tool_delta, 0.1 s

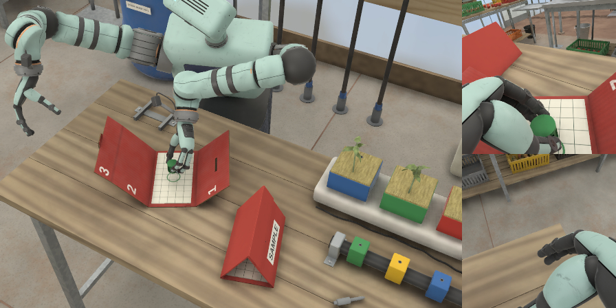R -460 840 944, 58 71 -40, -81 54 -22, 80, tips 12 -6 104, 18 86 105, 3 86 105. L -153 973 925, -47 84 -28, -51 0 86, 22, tips 13 -22 105, 18 -55 105, 4 -57 105. Base. Camera 1027, 0 71 70, 100 0 0

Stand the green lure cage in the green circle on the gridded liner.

R500500500500500500501t500500500i500500500m500500500 L499500502500500500485t501490498i500505499m499504499 B500500500
